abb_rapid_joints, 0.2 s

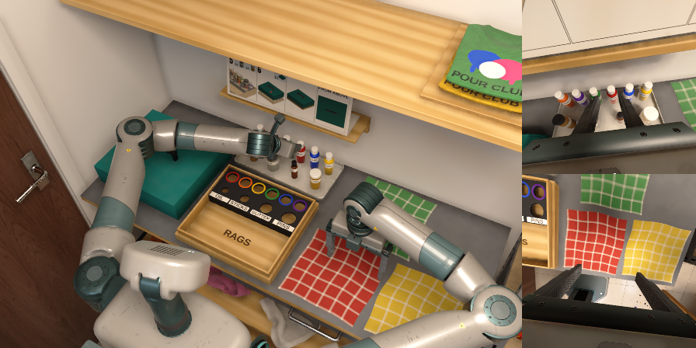R joints 101 48 -82 125 -75 98 -101, 476 -215 195, 0 0 -100, 0 -100 0, 128. L joints 96 32 -102 97 49 -65 78, 813 158 132, 71 1 -70, 0 -100 0, 44. Torso joints 622. Base. Camera -209 -431 1404, 52 37 -77, 51 -86 -7
T_ROB_R: MoveAbsJ [100.5,47.7,-82.4,125.0,-75.4,98.4,-101.1], vmax, fine, tool0;
T_ROB_R: g_MoveTo 128.0;
T_ROB_L: MoveAbsJ [95.6,32.2,-101.6,96.7,48.7,-65.3,77.8], vmax, fine, tool0;
T_ROB_L: g_MoveTo 44.0;
Set_torso [622.4];
Set_base [0.0,0.0,0.0];

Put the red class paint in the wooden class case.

T_ROB_L: MoveAbsJ [92.7,31.8,-101.9,96.9,39.6,-63.5,82.2], vmax, fine, tool0;
Set_base [0.0,-0.1,0.0];
